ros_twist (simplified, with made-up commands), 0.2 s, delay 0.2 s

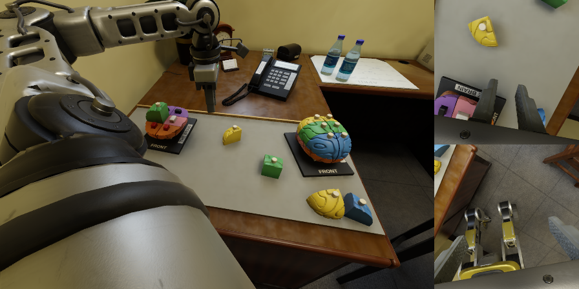R 299 -165 1103, 0 0 -100, 0 -100 0, 110. L 333 435 949, 6 -5 -100, -64 -77 0, 26. Base. Head 54 45. Camera 87 66 1232, 41 58 -71, 81 -58 0

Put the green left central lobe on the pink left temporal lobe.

right_twist: {linear: {x: 0.000, y: 0.000, z: 0.000}, angular: {x: 0.00, y: 0.00, z: 0.00}}
right_gripper: {position: 0.110}
left_twist: {linear: {x: 0.122, y: -0.249, z: -0.052}, angular: {x: -0.07, y: -0.09, z: 0.75}}
left_gripper: {position: 0.026}
cmd_vel: {linear: {x: 0.000, y: 0.000}, angular: {z: 0.00}}
head: {pan: 0.00, tilt: 0.00}
